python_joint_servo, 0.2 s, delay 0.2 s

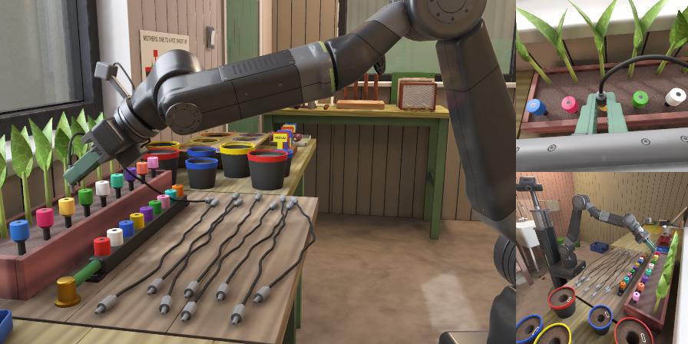R joints -3 35 68 -26 29 33, 784 -62 138, 76 -16 -63, -21 -98 0, 11. Torso joints 227. Base. Camera 522 716 314, -2 -98 -22, -100 2 0
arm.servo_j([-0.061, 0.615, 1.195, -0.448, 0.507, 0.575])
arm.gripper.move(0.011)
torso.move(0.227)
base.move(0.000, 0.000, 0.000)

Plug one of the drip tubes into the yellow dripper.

arm.servo_j([-0.053, 0.651, 1.169, -0.476, 0.494, 0.597])
arm.gripper.move(0.000)
